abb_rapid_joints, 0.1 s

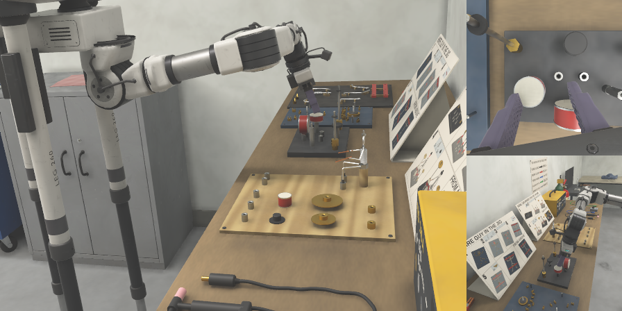R joints 4 101 -93 99 82 -83 -98, 671 389 98, 30 7 -95, 24 -97 0, 54. Torso joints 653. Base. Camera 854 -1147 521, -26 90 -34, 97 25 -8
MoveAbsJ [4.0,101.0,-93.0,98.9,82.4,-82.7,-97.7], vmax, fine, tool0;
g_MoveTo 54.0;
Set_torso [653.1];
Set_base [0.0,0.0,0.0];

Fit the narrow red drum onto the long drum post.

MoveAbsJ [12.8,101.8,-90.8,107.1,83.2,-83.9,-95.7], vmax, fine, tool0;
